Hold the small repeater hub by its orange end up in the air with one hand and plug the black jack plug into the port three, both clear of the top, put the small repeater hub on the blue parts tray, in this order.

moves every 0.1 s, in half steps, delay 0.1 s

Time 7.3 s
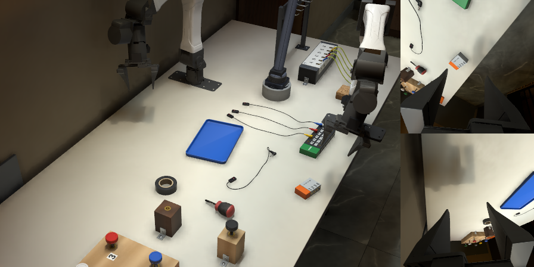C535 R453725635505591460600497505075 L594726556468592478593526472075

hold
R515502494501498502500 L496502495498502499500
R537504483499494504500 L492504488495506497500
R565510472497488505500 L487506483495510495500
R591512462497484505500 L483510482494514493500
R606516456500482506500 L477510477494518493500
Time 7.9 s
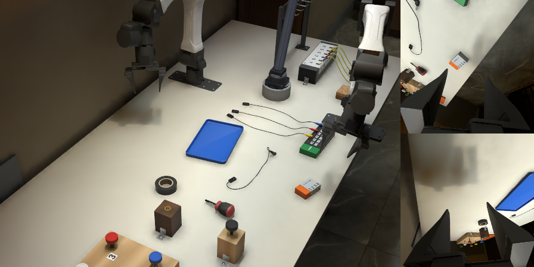C535 R463727630506591460599498512075 L592728555469592478592523467075

R610520455502480506500 L475510476492520492500
R611518452500480506500 L472510473492520492500
R610510447497480505500 L472510475492520492500
R612512446497480505500 L472512475492520492500
R612516448500480506500 L472512475492522492500
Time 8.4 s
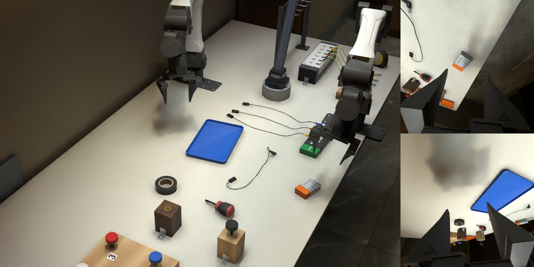C535 R489729618509591460596503528075 L587731551471593478587516453075

R614514445498480507500 L472512475492522492500
R613510444497478505500 L472512475492522492500
R613510444497478505500 L470514475492520492500
R614512445497480505500 L470514475492520492500
R615514449500480506500 L472514475492520492500
